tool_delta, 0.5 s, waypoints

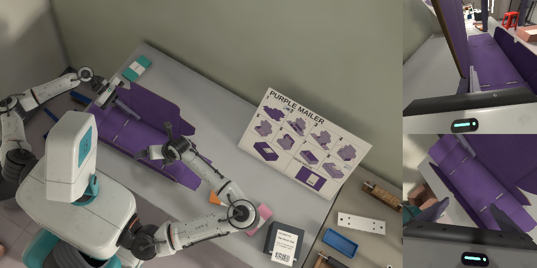R -27 1590 634, -34 91 26, 93 29 22, 126. L -99 1648 825, 78 45 -43, -48 -1 -88, 2. Base. Camera 1686, 9 91 42, 100 -9 0

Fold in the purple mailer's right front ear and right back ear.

R445553448506534456500 L498500502500500500498 B500500500
